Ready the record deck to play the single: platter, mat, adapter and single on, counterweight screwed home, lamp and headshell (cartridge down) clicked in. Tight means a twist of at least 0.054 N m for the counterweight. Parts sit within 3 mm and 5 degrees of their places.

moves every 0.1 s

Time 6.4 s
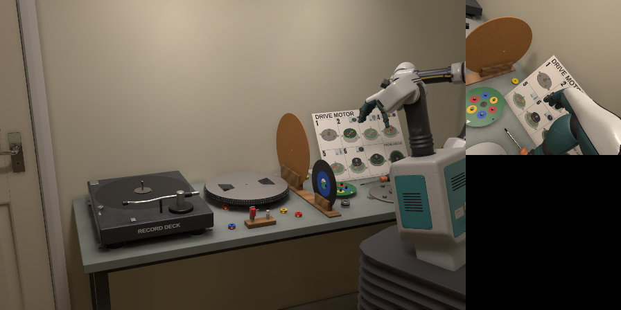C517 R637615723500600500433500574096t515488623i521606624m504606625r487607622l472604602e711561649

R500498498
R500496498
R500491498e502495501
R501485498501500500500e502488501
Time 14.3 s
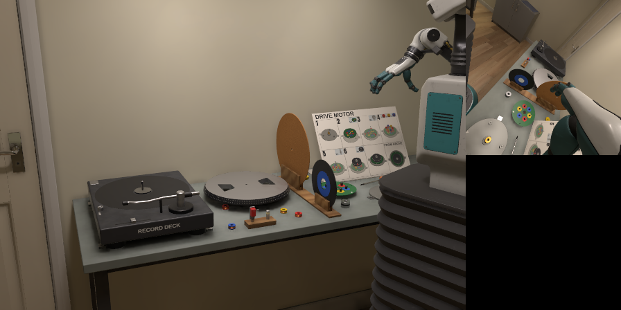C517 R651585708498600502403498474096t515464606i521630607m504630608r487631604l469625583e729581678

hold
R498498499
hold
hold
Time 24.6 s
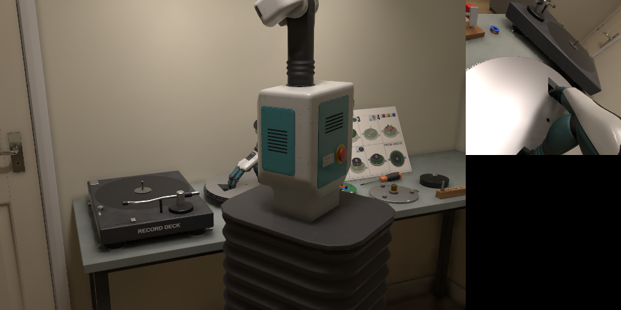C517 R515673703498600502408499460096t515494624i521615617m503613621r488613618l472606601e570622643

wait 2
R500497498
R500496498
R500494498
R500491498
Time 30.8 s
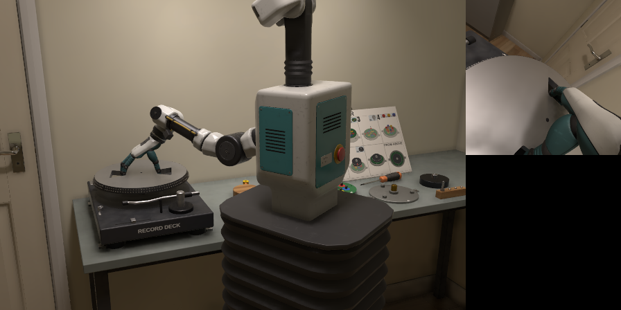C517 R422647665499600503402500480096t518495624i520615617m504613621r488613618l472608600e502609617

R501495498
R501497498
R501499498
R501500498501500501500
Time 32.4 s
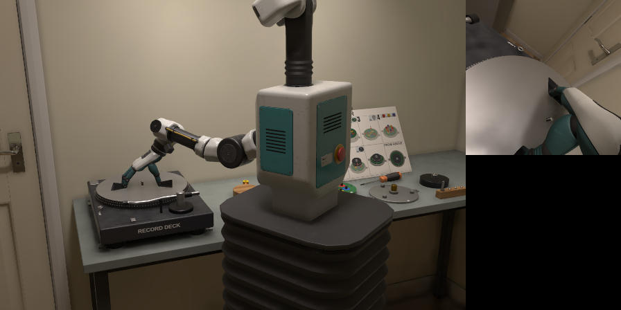C517 R422659665499600504402500480096t518494624i520615617m504613621r488612618l472608600e503611616

Rt500513502i500495502m500496501r500498501l500501500
Rt500499500i500501499m500501499r500501499l500501499
Rt500497500i500503498m500503498r500503498l500503498
R501498498t500496500i500505496m500505496r500505497l500505496
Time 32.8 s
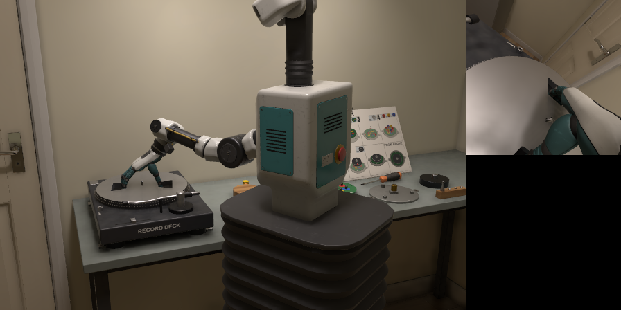C517 R422658665498600504402499480096t518490624i520617616m503615620r488614617l472610598e503611617

R501499498500500500500t499486494i501512491m500514489r500512491l500509492
Rt499477485i501511492m501510492r500509493l500506495
Rt497481488m501504498r499504497
Rt498492494i500500501m501497504l499504496
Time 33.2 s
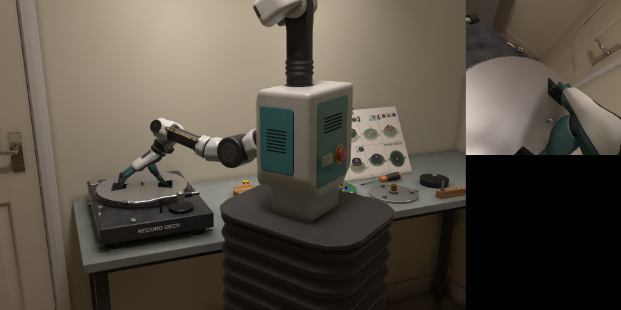C517 R422658665499600504402499480096t516468612i521629608m504625613r488623611l472616593e503610617

Rt498502500i500495505m500496504l499503497
Rt500503502i500493507
Rt500502501
Ri500497502
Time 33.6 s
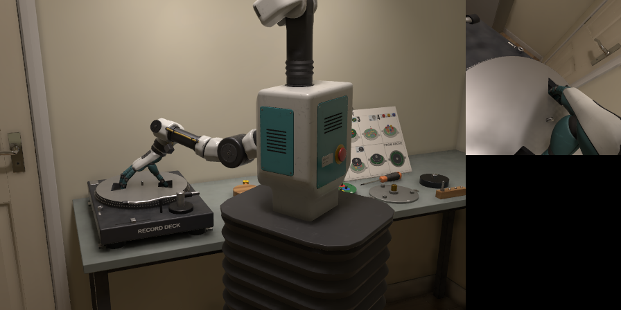C517 R422659665499600504402499480096t515472614i521622614m504622616r487622612l472617592e503611617

hold
Rl500501499
R501497498
R501494498
R500489499
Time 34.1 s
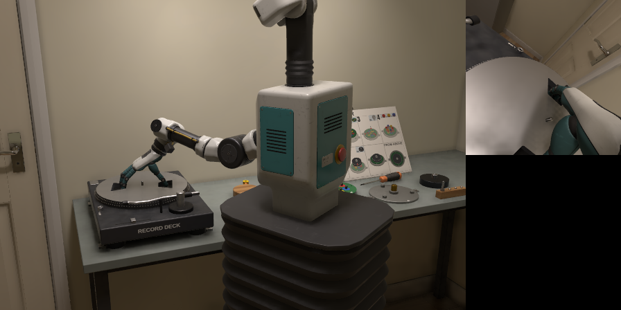C517 R422658665499600504402499480096t515472614i521621614m504622616r487622612l472617592e504611616

R500483499
R500476498
R500470498
R500468498
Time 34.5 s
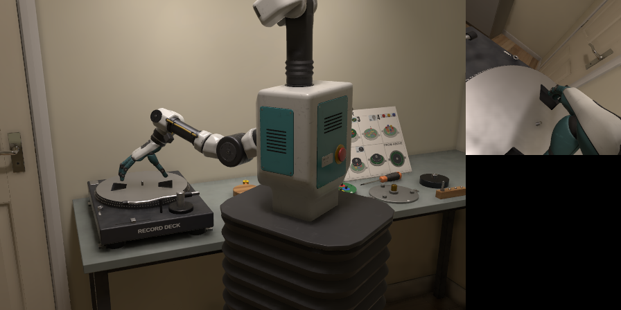C517 R422648665499600504402499480096t515472614i521621614m504622616r487622612l472617592e503610617

R501471499
R500478499
R500486499
R500492498
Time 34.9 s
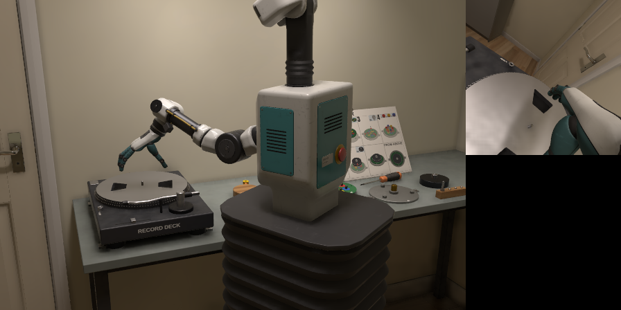C517 R422640665499600504402499480096t515472614i521621614m504622616r487622612l472617592e502607617

hold
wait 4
R501500499
hold
hold
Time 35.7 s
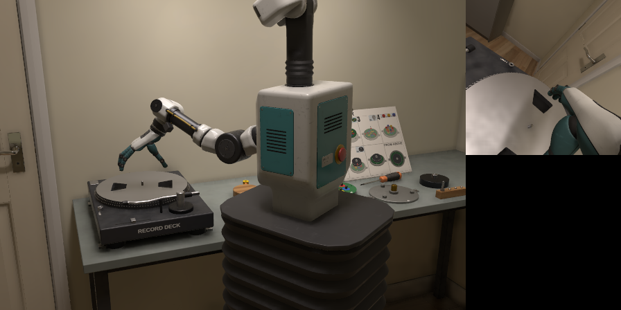C517 R422640665499600504402500480096t515472614i521621614m504622616r487622612l472617592e502607617

R500498498
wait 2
Rt500501501i500498502m500499500r500498501
Rt500506504i501493505m501495503r500481504l500493505
Rt501511507i502487509m502490507r501437495l502462514
Rt500513508i502486509m502487509r502424469l506430498
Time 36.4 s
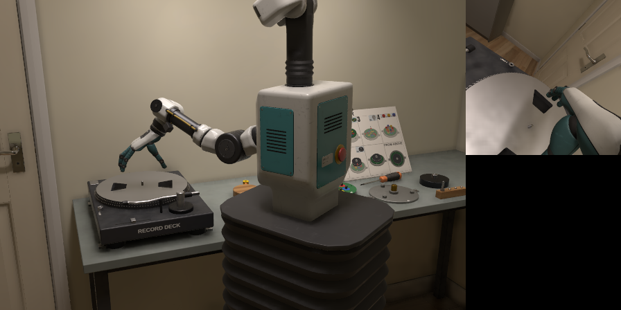C517 R422640665499600504402500480096t515477617i522616619m505618618r487598617l472607601e502607617

Rt500511506m501489507r502442452l507431466
Rt500506503i501495502r501477459l505460457
Rt500503501r501495481l501490470
Rr501500497l500500488
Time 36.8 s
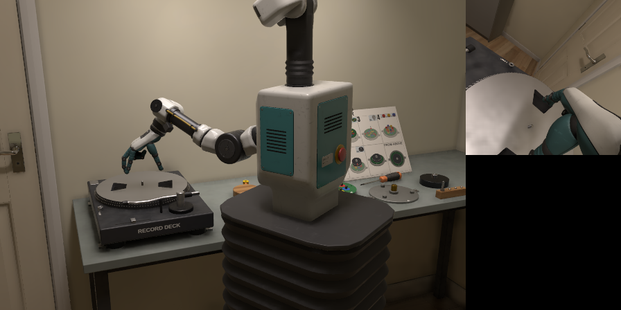C517 R422640665499600504402500480096t515487623i523604625m506607625r489541568l478539566e502607617

R501498499t500506502i500495501m500494500r501500498l500500494
R504496500501499500500t500514502i500489501m500488500
R509492502502499500500t500514501i500490500m500488500l501500498
R516486506504499501500t500511500m500488500
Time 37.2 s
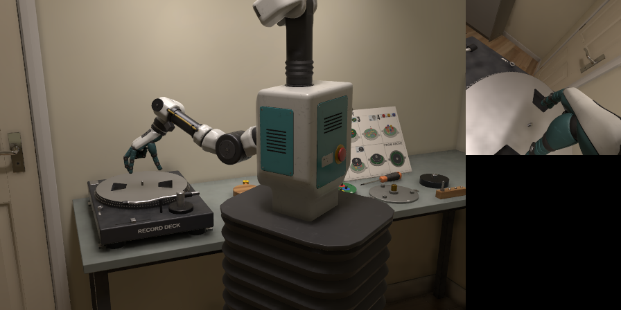C517 R424639666499600505402500479082t515497625i523593627m506596625r490541567l478539560e502608617

R525481509506499502500i500494499m500488500
R533476512508498502500i500490500m500488500
R540471515510498502500t500501498i500489500m500488500
R543469517511498503500t500508500i500490500m500488500
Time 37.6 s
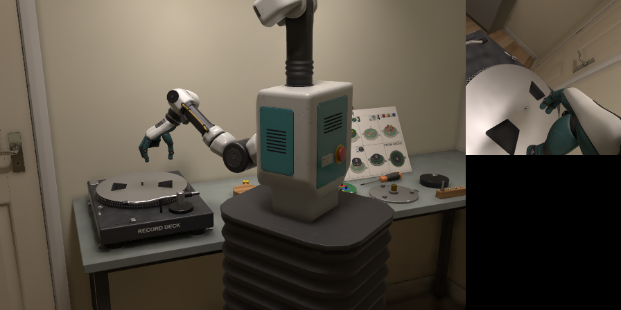C517 R437630672495598517403499477063t515504625i523583626m506582625r490541567l479539559e509616619

R545469518511498503500t500511500i500489500m500488500
R545469518511498502500t500511500i500489500m500495500
R542471517510497502500t500510500i500494500m500495500
R537475515509498502500t500510500i500496500
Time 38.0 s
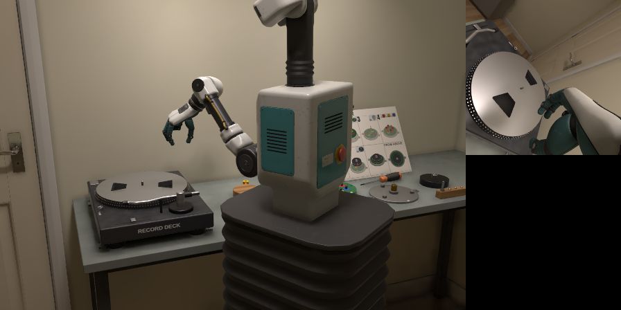C517 R455618680490594532404498474040t515516625i523571626m506572626r490541567l479539559e519621626

R531480512507498502500t500504499i500496499m500495499r500500499
R521486507505499501500t501518495i499488497m500489496r500500497l500501498
R512491504503499500500t500505499i500497499m500497499r500500499l500501500
R505495501t501515497i500495499m500495499r500500498l500500499
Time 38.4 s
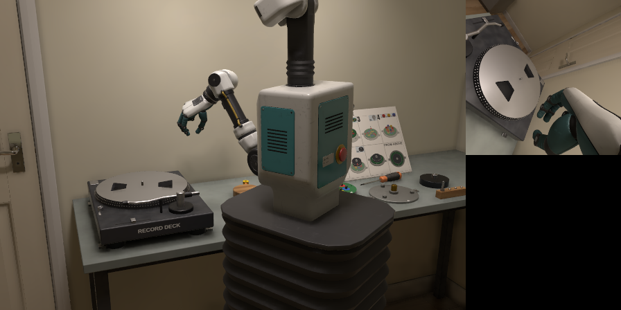C517 R465612684487591539404499472018t516530622i523563624m506563623r490541565l479540558e527622631

Rt499494502i501507501m500506502r500500501l500500501
Ri501505501l500499501
hold
Rr500500501
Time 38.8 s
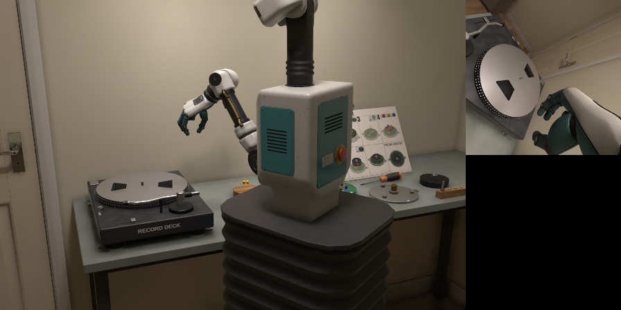C517 R465611685487591539404499471028t515525624i524569625m506569625r490540566l479539559e527622632

B497497500
B493493500
B488488500
B482484500
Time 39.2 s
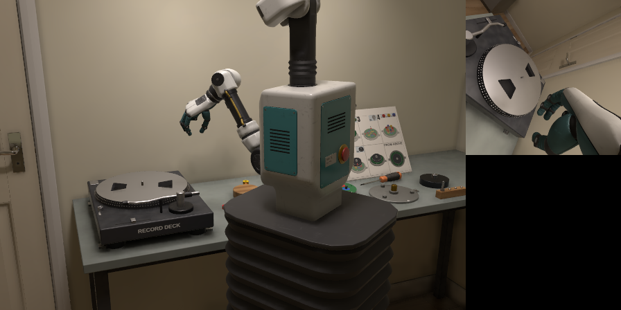C517 R468612685488591539404499471029t515524624i524569625m506569625r490540566l479539560e532622632

B477479500
B474475499
B471472499
B468470499
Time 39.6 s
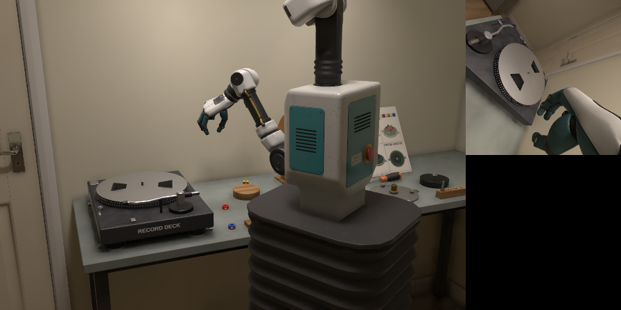C517 R485611686487591539404499472029t515524624i524569625m506569625r490540566l479539560e547622633

B465468500
B465467500
B464466499
B464466499
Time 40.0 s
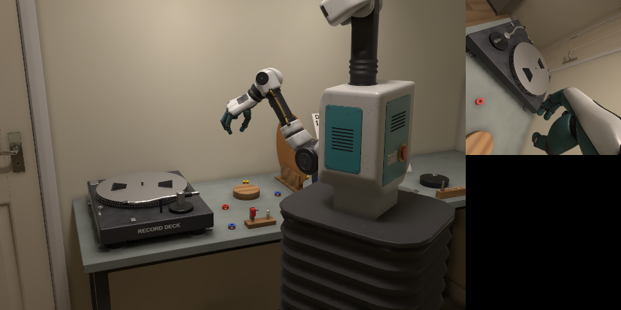C517 R506611687487591539404499472029t515524624i524569625m506569625r490540566l479539560e568622634

R500498499 B466468500
B467469500
B471472499
B474475499
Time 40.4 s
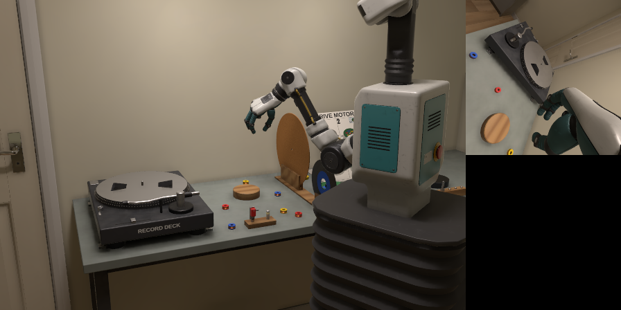C517 R526611688487591539404499472029t515524624i524569625m506569625r490540566l479539560e588621635

B478479500
B482483500
B487488500
B492493500
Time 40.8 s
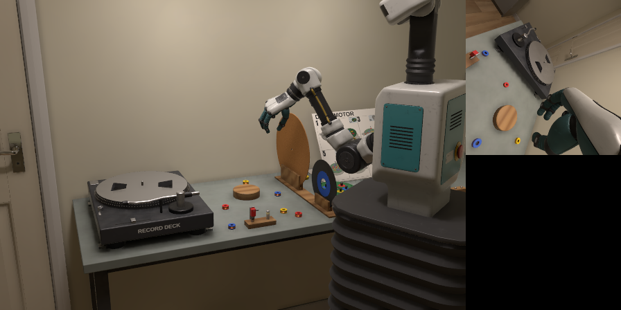C517 R537611689487591539404499472029t515524624i524569625m506569625r490540566l479539560e598621635

hold
hold
hold
hold
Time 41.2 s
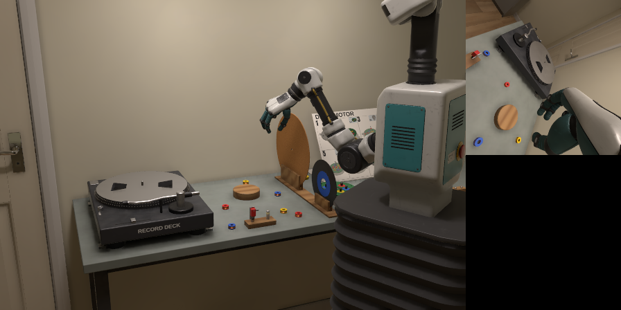C517 R537611689488591539404499472029t515524624i524569625m506569625r490540566l479539560e600621635

hold
hold
hold
hold
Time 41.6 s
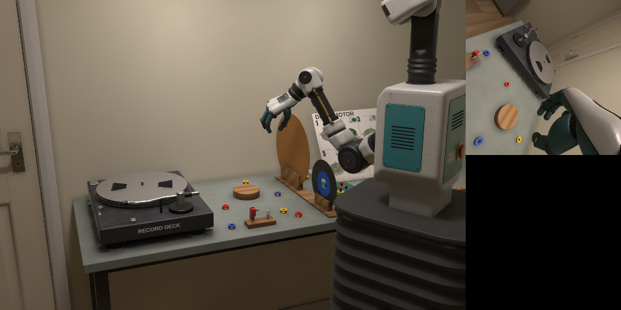C517 R538611689487591539404499472029t515524624i524569625m506569625r490540566l479539560e600622636

hold
hold
R501498499
R505496500501500500500
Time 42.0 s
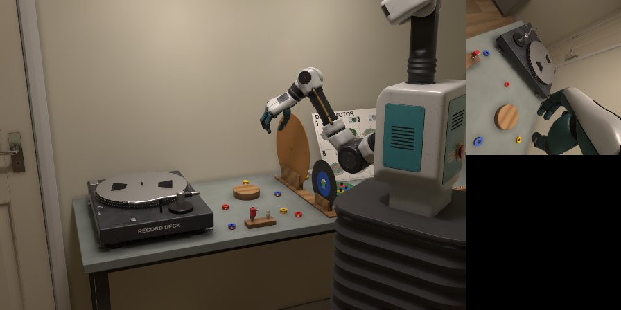C517 R538611689488591539404499472029t515524624i524569625m506569625r490540566l479539560e600621636

R511495502503499501500
R521492507506499501500
R532490511508499502500
R542491516510498503500
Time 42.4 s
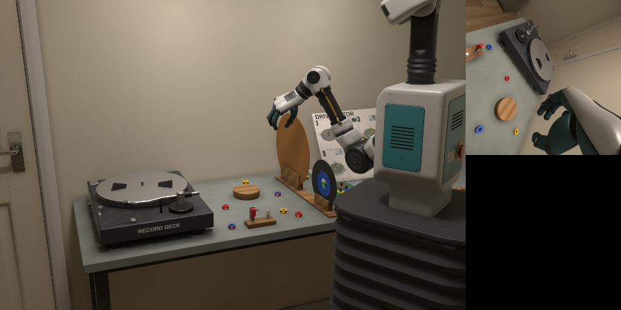C517 R546609693486588546404500471029t515524624i524569625m506569625r490540566l479539560e609623640

R548494518512497503500
R545498516511497503500
R537501513509498503500
R525503508506499502500
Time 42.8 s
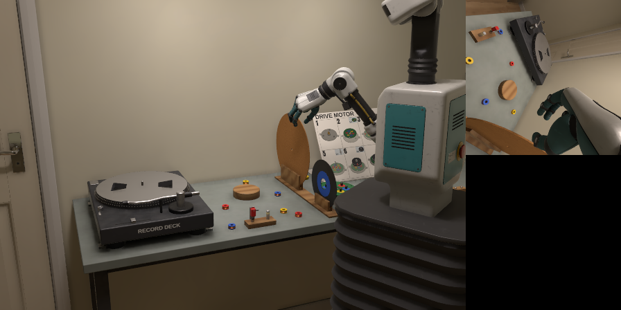C517 R564608700480579558406500467029t515524624i524569625m506569625r490540566l479539560e643621648

R515502504504499501500
R505500501502499500500
hold
hold
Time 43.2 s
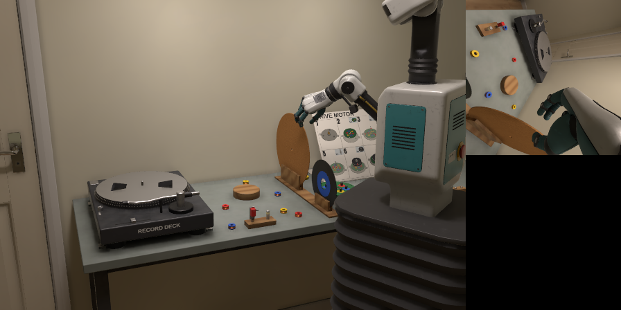C517 R568609702479577561406501466029t515524624i524569625m506569625r490540566l479539560e653618649

R500499499
hold
R500500500
R499502502
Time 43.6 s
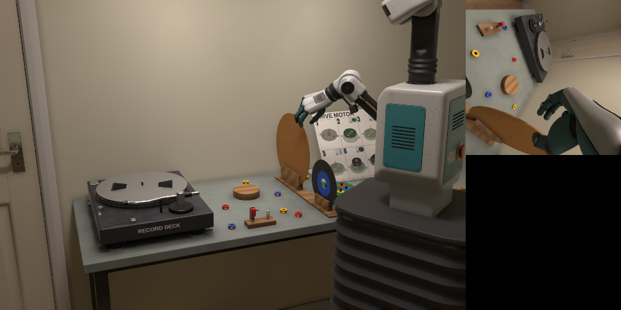C517 R568609702479577561406501466029t515524624i524569625m506569625r490540566l479539560e653618649

R497505505
R496508507
R496510508
R497511508
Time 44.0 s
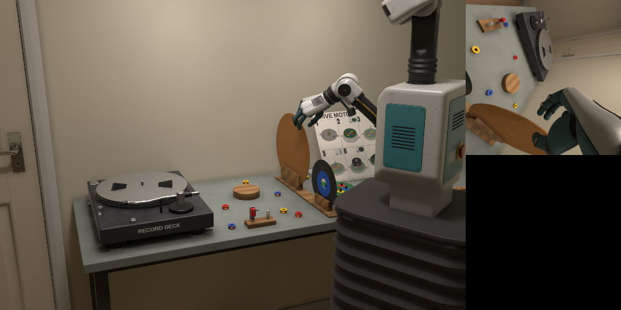C517 R567613705479577561406501466029t515524624i524569625m506569625r490540566l479539560e650620648

R497510508
R497508506
R498505504
R499502502
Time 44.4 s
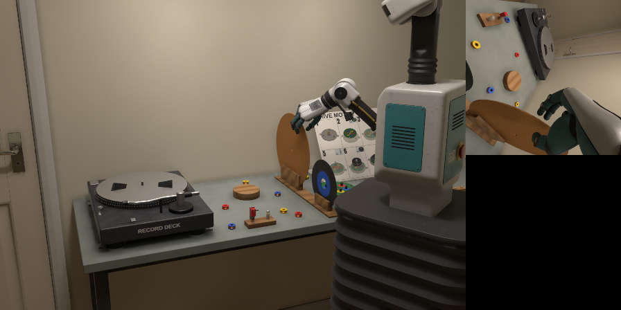C517 R566617709479577560406501466029t515524624i524569625m506569625r490540566l479539560e648621647

hold
hold
Rt500505500i500496500m500496500
hold
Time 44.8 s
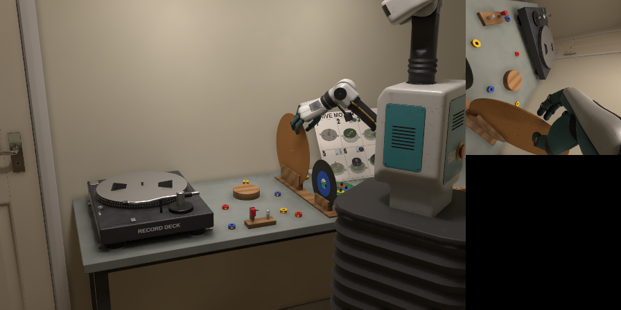C517 R566618709479577561406501466026t515526624i524567625m506567625r490540566l479539560e648622647

Ri500496500m500496500
Rt500504500i500496500m500496500
Rt500503500i500496500m500496500
Rt500503500i500495500m500496500
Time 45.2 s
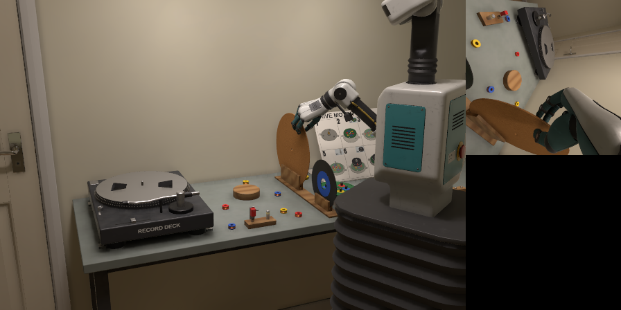C517 R566618709479577561406501466016t515531624i524562625m506562625r490540566l479539560e648622647

Rt500503500i500495500m500496500
Rt500504500i500495500m500496500
Ri500495500m500496500
Rt500504500i500495500m500496500
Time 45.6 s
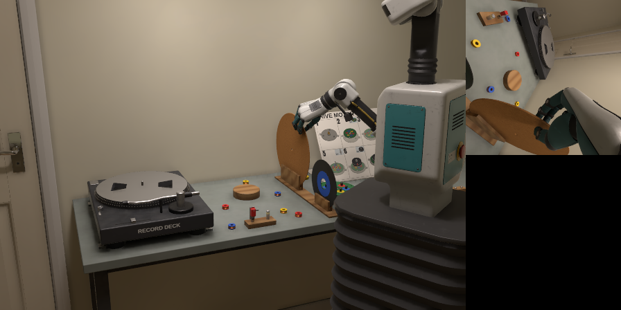C517 R566618709479577561406501466007t515535624i524556625m506558625r490540566l479539560e648622647

Rt500504500i500495500m500496500
Rt500504500i500495500m500496500
Rt500504500m500495500
Rt500501500i499498500m501500500
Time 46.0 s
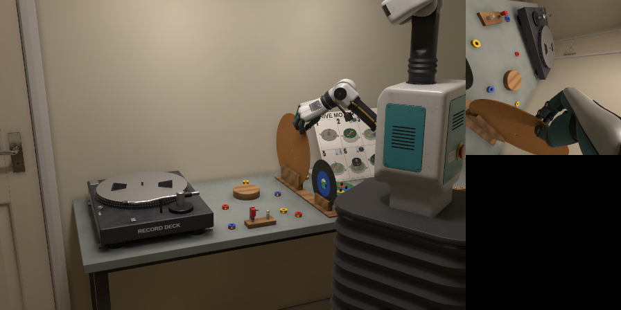C517 R566618709479577561406501466001t515537625i525552626m506553625r490540566l479539560e648622647

Rt502517493i497491496m500494496r500500498l500501499
Rt504534482i495483491m499487491r500500497l501500497
Rt507543473i494478487m498481487
Rt506540474r500500497l501501497
Rt507540475i495476488r500500497l501500497
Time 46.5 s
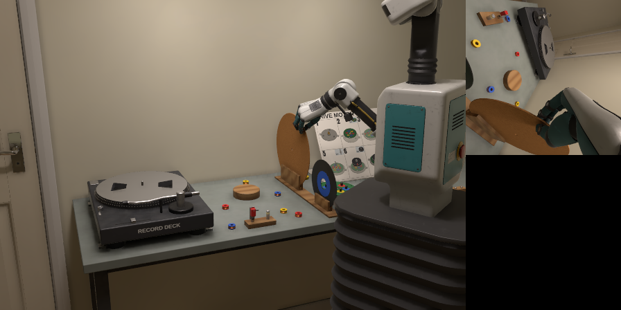C517 R566618709479577561406501466000t515541623i523552625m506552624r490540563l479539557e648622647

Rm498481489
Rr500500497l500500498
hold
R500497499i493477487r500500497l500500498
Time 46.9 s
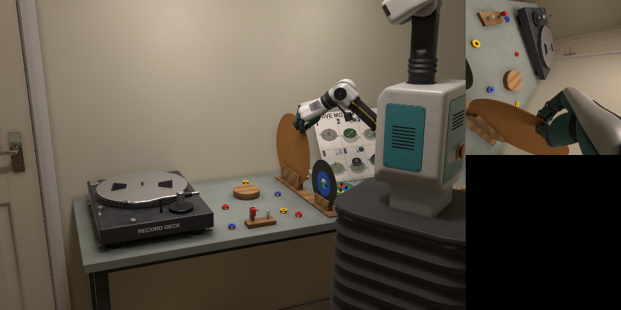C517 R566618709479577561406501466000t515540623i524552626m507552624r491540559l479540554e648622647

R500495499
R500490499r499501498l500501498
R500485498
R500478498
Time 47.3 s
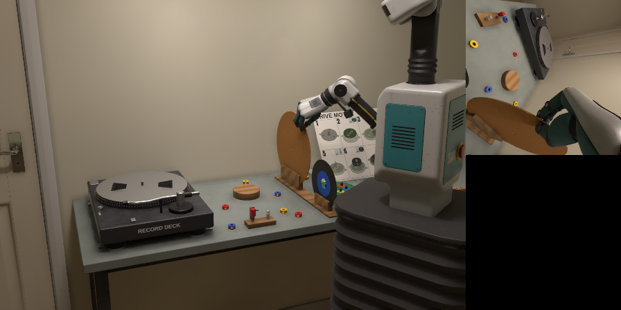C517 R566614709479577560406501466000t515540623i524551625m507552624r490541557l479540552e647620648

R500472498r500501499l500501499
R500466498
R500464498
R498467498499502500500r500502499l500501500
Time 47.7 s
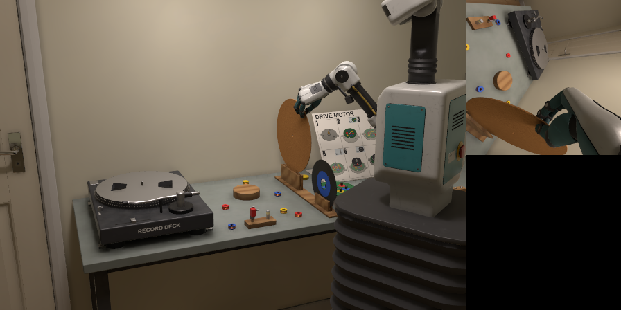C517 R566600709479577560406501466000t515540623i524551625m507552624r490542556l478541551e643615652

R497472498496504501500
R495480498492507503500
R493488498490509505500
R492495497488511506500
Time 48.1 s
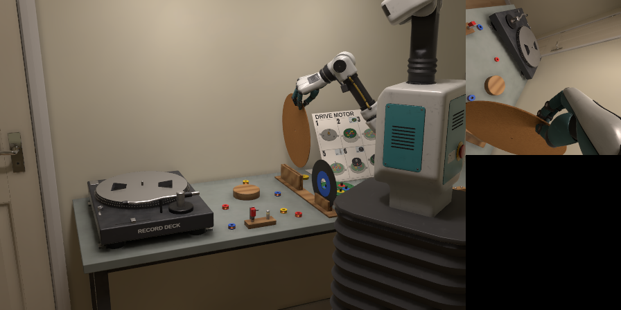C517 R564594709481583552403492477000t515540623i524551625m507552625r490543556l478542551e635612654

R491497497487511507500
R490498497486512506500
R489498496485512506500
R489499496485512506500
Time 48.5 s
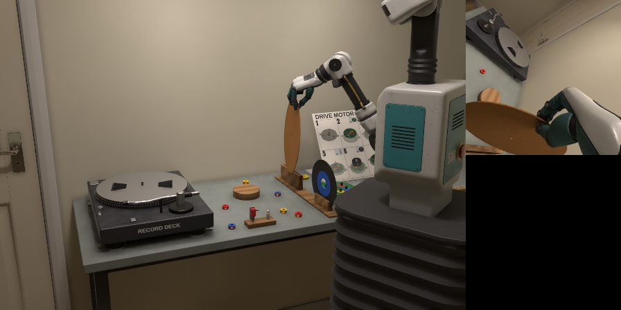C517 R559595707481591537402480497000t515540623i524551625m507552625r490543556l478542551e629613654

R490499496486512506500
R490500496486512506500
R489500496486512506500
R488500496485511506500
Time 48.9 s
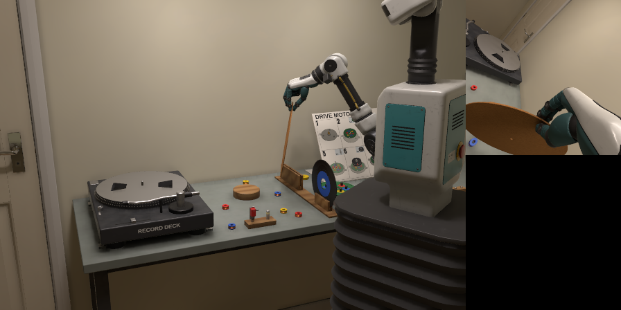C517 R555596706478595520405474519000t515540623i524551625m507552625r490543556l478542551e625613652

R488501496485511506500
R488502496486512506500
R489502496486512506500
R488502495485512506500
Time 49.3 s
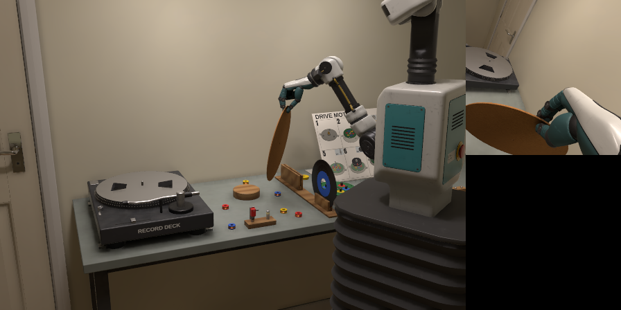C517 R549597704471596504413472541000t515540623i524551625m507552625r490543556l478542551e621614651

R488503496485511506500
R487503496485511505500
R488503496485511505500
R487503496485512505500
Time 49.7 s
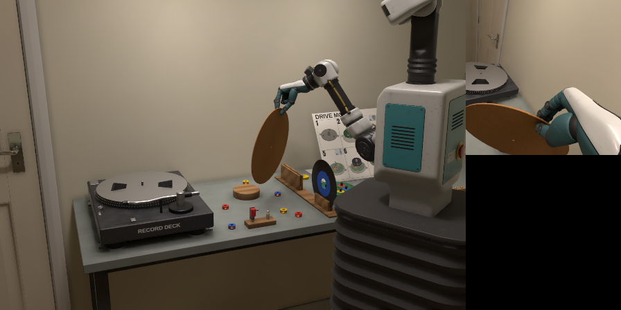C517 R544599702463592488423477560000t515540623i524551625m507552625r490543556l478542551e617615649

R487504496485512505500
R487503496485512505500
R487503495485512506500
R487503496485511505500
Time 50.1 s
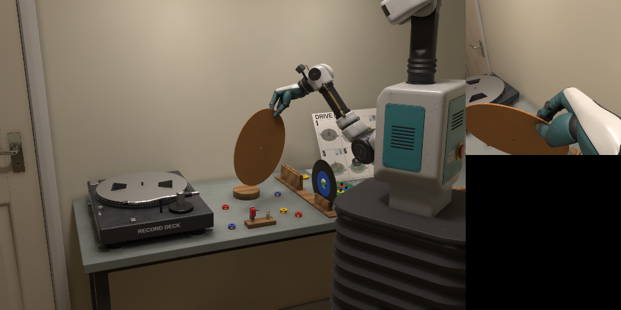C517 R538601701453585475437487577000t515540623i524551625m507552625r490543556l478542551e613617647

R487504496485511505500
R486503496485512505500
R486504496485512505500
R486504496485511504500
